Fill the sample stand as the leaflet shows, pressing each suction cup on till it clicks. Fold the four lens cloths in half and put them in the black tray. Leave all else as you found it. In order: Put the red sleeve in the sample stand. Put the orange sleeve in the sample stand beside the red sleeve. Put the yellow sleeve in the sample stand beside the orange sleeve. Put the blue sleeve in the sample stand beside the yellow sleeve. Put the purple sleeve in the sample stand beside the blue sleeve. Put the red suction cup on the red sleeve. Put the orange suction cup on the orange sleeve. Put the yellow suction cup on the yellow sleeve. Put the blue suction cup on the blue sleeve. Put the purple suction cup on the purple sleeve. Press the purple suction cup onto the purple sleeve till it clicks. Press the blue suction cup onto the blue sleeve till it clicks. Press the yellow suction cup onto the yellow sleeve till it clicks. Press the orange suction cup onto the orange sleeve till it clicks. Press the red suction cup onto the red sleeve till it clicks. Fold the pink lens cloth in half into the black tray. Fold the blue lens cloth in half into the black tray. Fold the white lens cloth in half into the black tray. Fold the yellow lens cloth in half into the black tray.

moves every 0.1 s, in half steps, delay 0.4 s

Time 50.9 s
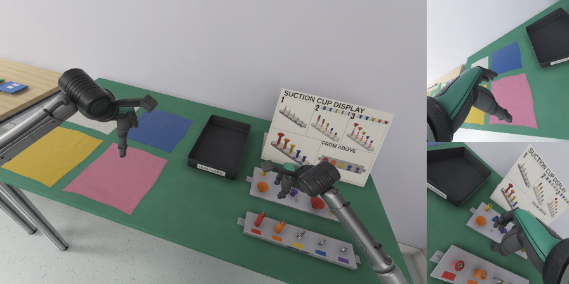C542 R566624346500600502529498596034t515522624i524571625m507571625r490540566l479539560e606609258 L452596357500600500503500400096t515512623i521394624m504394625r487393622l472396602e402575269

R502524571502500499500e462478537
R502530552
R501528534
R501520521
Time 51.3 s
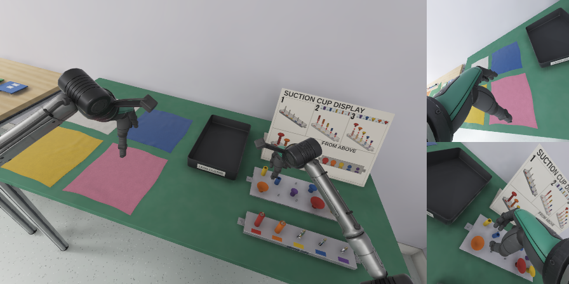C542 R566627366500600500529500596034t515522624i524571625m507571625r490540566l479539560e595607270 L452596357500600500503500400096t515512623i521394624m504394625r487393622l472396602e402575269

R501510510
hold
hold
hold
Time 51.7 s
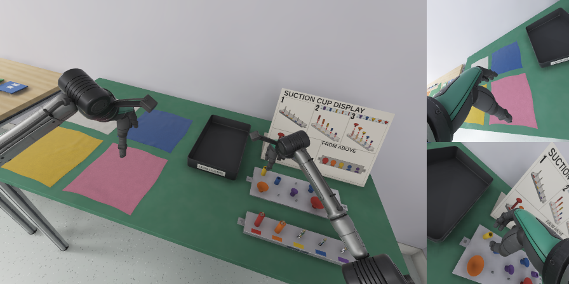C542 R567633378500600499529501596034t515522624i524571625m507571625r490540566l479539560e588603276 L452596357500600500503500400096t515512623i521394624m504394625r487393622l472396602e402575269

hold
R500504500
R499510498
R499520498
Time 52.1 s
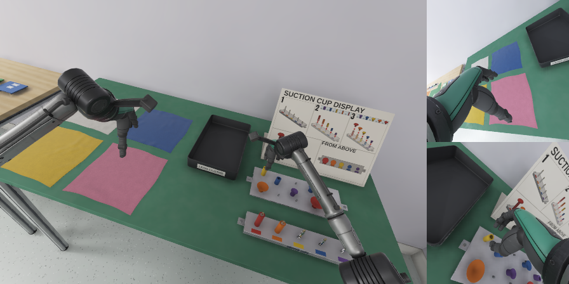C542 R567634379500600500529500596034t515522624i524571625m507571625r490540566l479539560e587603276 L452596357500600500503500400096t515512623i521394624m504394625r487393622l472396602e402575269

R499526498
R499530498498500501500
R499528498
R500522500
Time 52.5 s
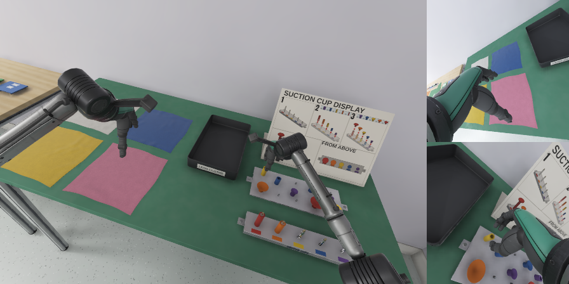C542 R567635379500600500529500596034t515522624i524571625m507571625r490540566l479539560e587604276 L452596357500600500503500400096t515512623i521394624m504394625r487393622l472396602e402575269

R500514500
hold
hold
hold
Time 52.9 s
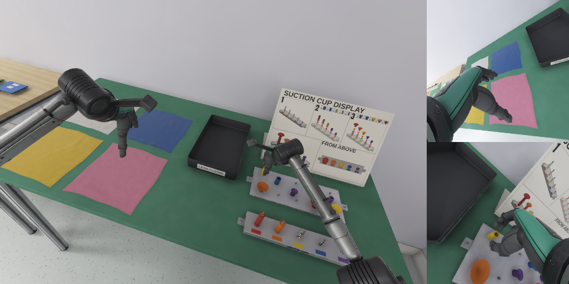C542 R567641378500600500529500596034t515522624i524571625m507571625r490540566l479539560e587605275 L452596357500600500503500400096t515512623i521394624m504394625r487393622l472396602e402575269

Rt500504500i500496500m500496500
hold
Ri500496500m500496500
Rt500503500i500496500m500496500
Ri500496500m500496500
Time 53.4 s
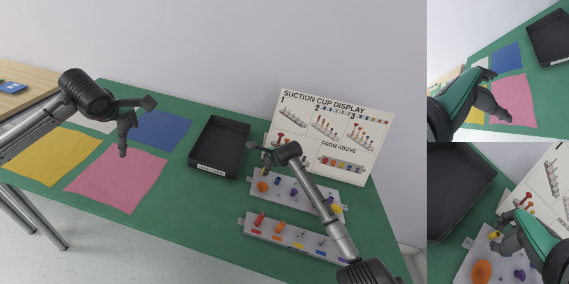C542 R567643379500600500529500596034t515523624i524571625m507571625r490540566l479539560e587606275 L452596357500600500503500400096t515512623i521394624m504394625r487393622l472396602e402575269

Ri500496500m500496500
Rt500503500i500496500m500496500
Ri500496500m500496500
Rt500503500i500495500m500496500
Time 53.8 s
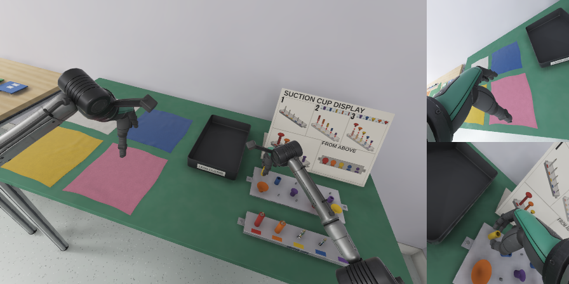C542 R567643379500600500529500596023t515527624i524566625m507565625r490540566l479539560e587606275 L452596357500600500503500400096t515512623i521394624m504394625r487393622l472396602e402575269

Rt500503500i500495500m500496500
Ri500495500m500496500
Rt499500500i499499500m499500500
Rt500509497i499496498m499497498r500500499l500500499
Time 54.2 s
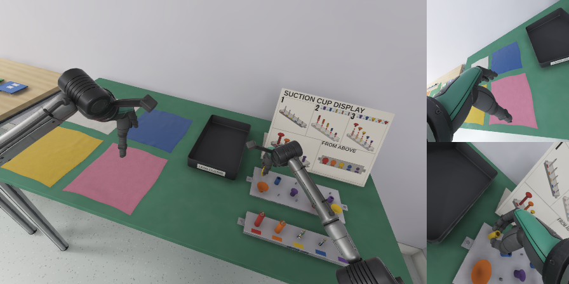C542 R567643379500600500529500596015t516530624i524560625m507560625r490540566l479539560e587606275 L452596357500600500503500400096t515512623i521394624m504394625r487393622l472396602e402575269

Rt502519494i498492497m499493496r500500497l500500497
Rt503525491i498489495m500489495
Rt503523492r500500497l501501497
Ri497488496m499488495r500500497
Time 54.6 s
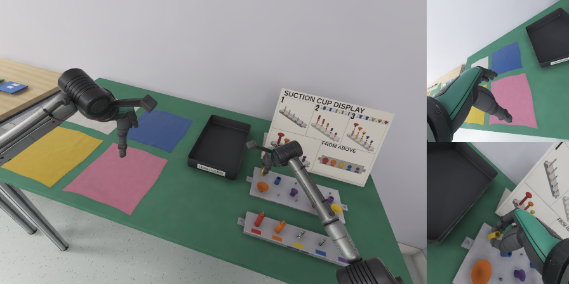C542 R567642379500600500529500596013t515530624i524557626m506558625r490540566l479539560e587606275 L452596357500600500503500400096t515512623i521394624m504394625r487393622l472396602e402575269

Ri497489496l501501498
Rm499488494r500500497l500500498
Ri498488495l500500498
Rr500501497l500500498
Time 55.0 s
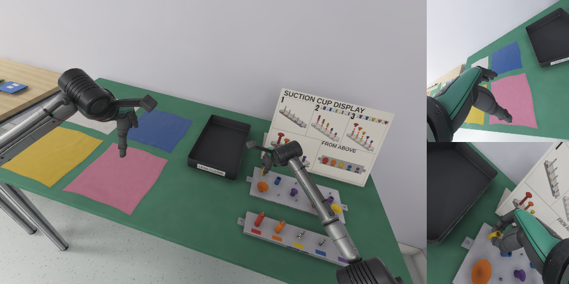C542 R567643379500600500529500596009t515533624i524556625m507558625r490540562l479540556e587606275 L452596357500600500503500400096t515512623i521394624m504394625r487393622l472396602e402575269

R500496500
R500490500t503523491l500501498
R500478500r499501499
R499464498
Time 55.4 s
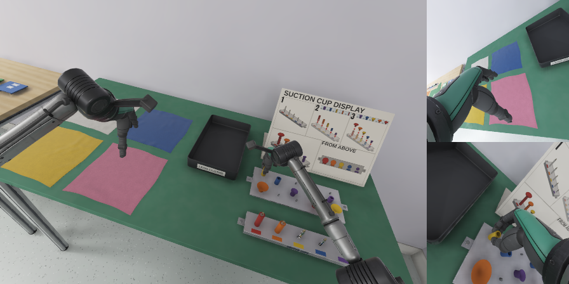C542 R567643379500600500529500596008t515533624i523556625m506557625r490540559l479540553e587606275 L452596357500600500503500400096t515512623i521394624m504394625r487393622l472396602e402575269

R501452491
R504444482r500501499
R510440463
R514438444
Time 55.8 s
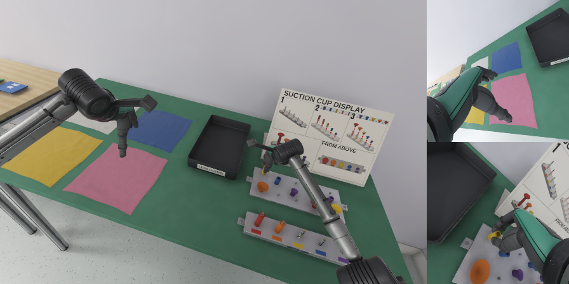C542 R567640379500600500529500596008t515533624i524556625m506557625r490542557l478541551e587606275 L452596357500600500503500400096t515512623i521394624m504394625r487393622l472396602e402575269

R519448428
R521466416500500500500e562508453
R522484407e565510443
R523494403e564510435
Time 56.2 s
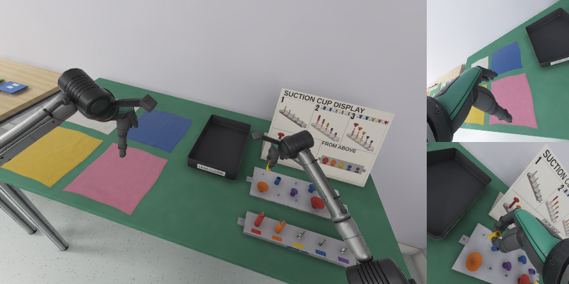C542 R568628373500600500529500596008t515533624i524556625m506557625r490542556l478541551e590604274 L452596357500600500503500400096t515512623i521394624m504394625r487393622l472396602e402575269

R522500401e561506432
R524502400e561498427
R524502400
R522502401
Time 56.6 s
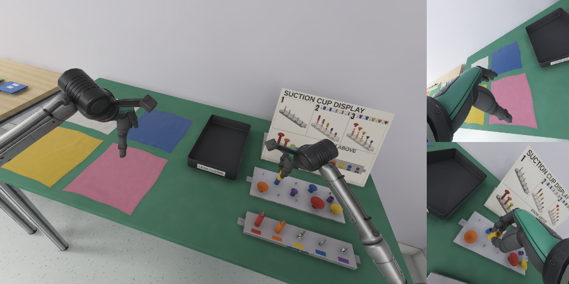C542 R572622356500600501529499596008t515533624i524556625m506557625r490542556l478541551e603606265 L452596357500600500503500400096t515512623i521394624m504394625r487393622l472396602e402575269

R521504410
R519510421
R514516438
R509520454
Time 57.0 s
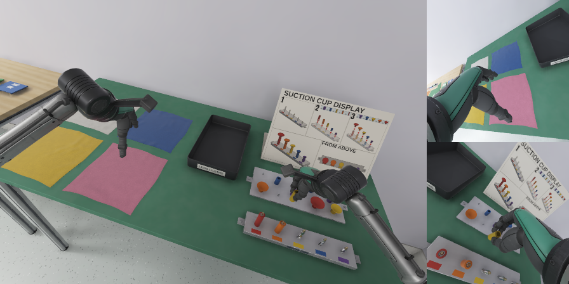C542 R577622336500600501530499596008t515533624i524556625m506557625r490542556l478541551e615606249 L452596357500600500503500400096t515512623i521394624m504394625r487393622l472396602e402576269

R506518468
R505512479
R504506488
R501502496
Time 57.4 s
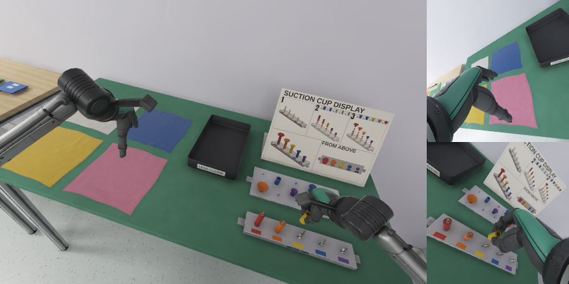C542 R580624321500600501529499596008t515533624i524556625m506557625r490542556l478541551e625599234 L452596356500600500503500400096t515512623i521394624m504394625r487393622l472396602e402576269

R499500498
hold
hold
hold
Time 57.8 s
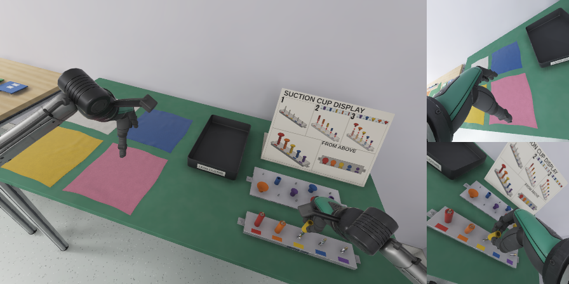C542 R581627317500600501530500596008t515533624i524556625m506557625r490542556l478541551e628595228 L452596357500600500503500400096t515512623i521394624m504394625r487393622l472396602e402576269

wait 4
R502500499e503492497
R502500499502500499500e504488494
R504502499504500499500
R504506499504500499500
R502508499
R500510500502500499500
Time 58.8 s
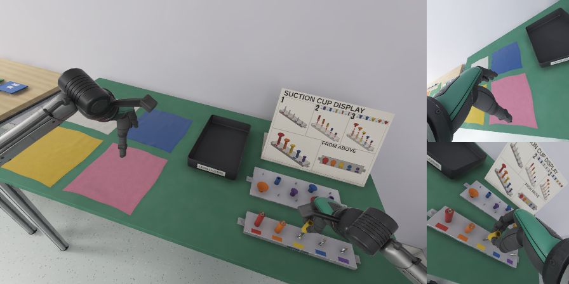C542 R581627317500600501530500596008t515533624i524556625m506557625r490542556l478541551e628595228 L452596357500600500503500400096t515512623i521394624m504394625r487393622l472396602e402575269

R500510500
R500510500
R500510500
R500512500
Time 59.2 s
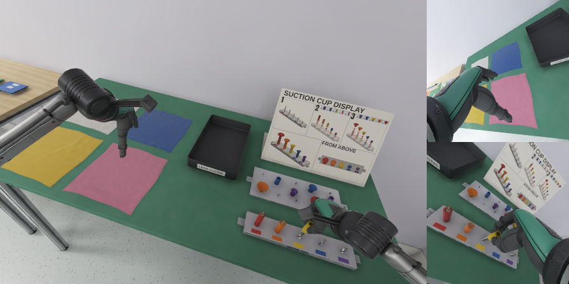C542 R582628317501600503530497595008t515533624i524556625m506557625r490542556l478541551e628593227 L452596357500600500503500400096t515512623i521394624m504394625r487393622l472396602e402575269

R500512500
R500510500
R499510498
R499512498
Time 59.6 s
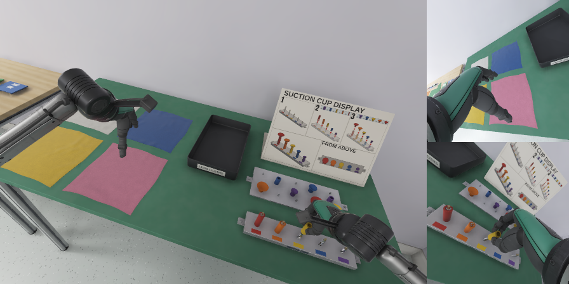C542 R582630317501600503529497596008t515533624i524556625m506557625r490542556l478541551e628594226 L452596357500600500503500400096t515512623i521394624m504394625r487393622l472396602e402575269

R500512500
R500512500
R500510500
R500510500
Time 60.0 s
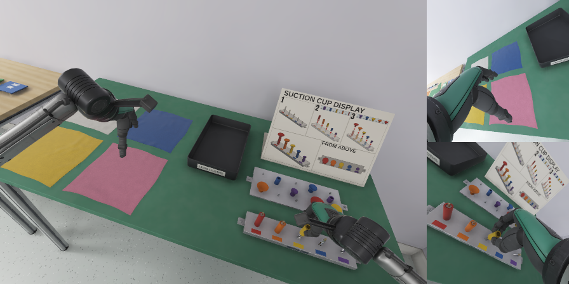C542 R582633317501600503529497596008t515533624i524556625m506557625r490542556l478541551e628595226 L452596357500600500503500400096t515512623i521394624m504394625r487393622l472396602e402575269

R500512500
R499512498
R500512500
R500510500
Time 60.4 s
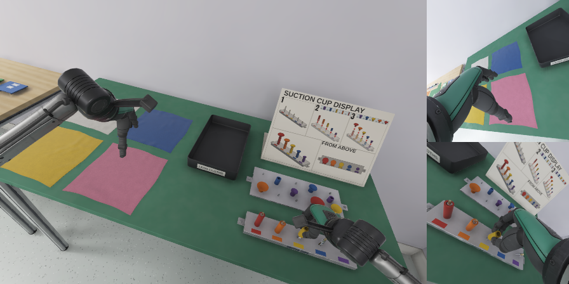C542 R582635317501600503529497596008t515533624i524556625m506557625r490542556l478541551e628595225 L452596357500600500503500400096t515512623i521394624m504394625r487393622l472396602e402575269

R500510500
R499510498
R500510500
R500506500
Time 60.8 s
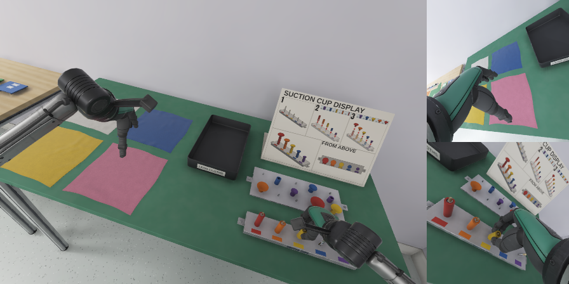C542 R582638317501600503529497596008t515533624i524556625m506557625r490542556l478541551e628596225 L452596357500600500503500400096t515512623i521394624m504394625r487393622l472396602e402575269

R500502500
hold
hold
Rt501512497i499494498m500494498
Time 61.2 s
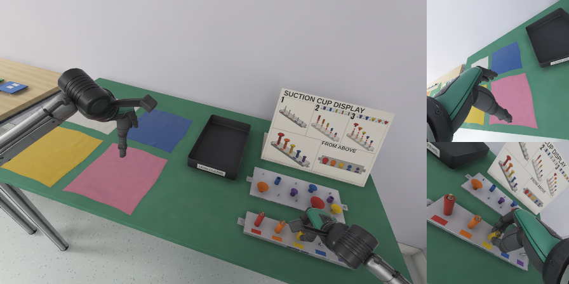C542 R582640317501600503529497596008t515533624i524556625m506557625r490542556l478541551e627597224 L452596357500600500503500400096t515512623i521394624m504394625r487393622l472396602e402575269

Rt500499500i500499500m500499500
Ri500501500m500501500
Rt500499500i500502500m500501500
Rt500499500i500502500m500502500
Rt500498500i500503500m500503500
Rt500492500i500510500m500510500r500500503l500500502
R500500500t501491500i500512500m500511500r500499504l500499503
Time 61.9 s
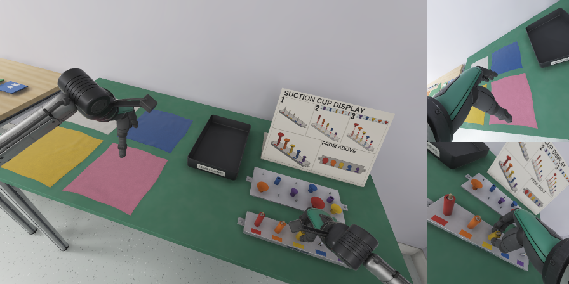C542 R582640317501600503529497596011t514531624i524557625m506558625r490542556l478541551e627597224 L452596357500600500503500400096t515512623i521394624m504394625r487393622l472396602e402575269

Rt501494500r500497504l501498506
Rr500499505
Rr500499504l500500503
Rr500501503l500500502
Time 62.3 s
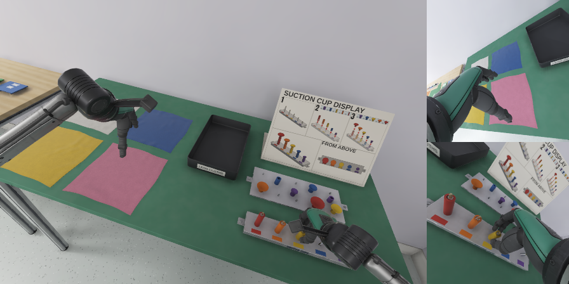C542 R582640317501600503529497596024t514526624i524564625m506566625r490542558l478541552e627597224 L452596357500600500503500400096t515512623i521394624m504394625r487393622l472396602e402575269

Rr500500502l500500502
Rr500500502
hold
Rr500500501
